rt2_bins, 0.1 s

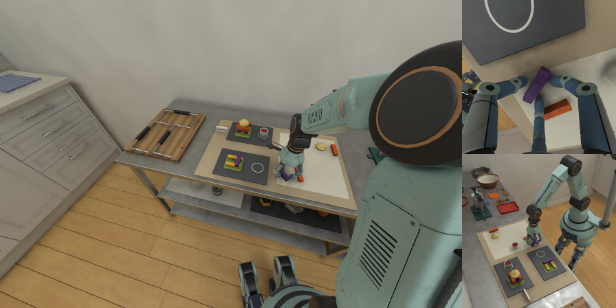R 405 -84 30, 0 0 -100, 32 -95 0, 44, tips 0 -30 147, 26 15 146, -26 15 146. Base. Camera 60 199 581, 66 -9 -75, -14 -99 0

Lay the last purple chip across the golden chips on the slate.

0 128 128 128 128 128 128 207 128 133 128 124 126 128 133 126 128 128 128 128
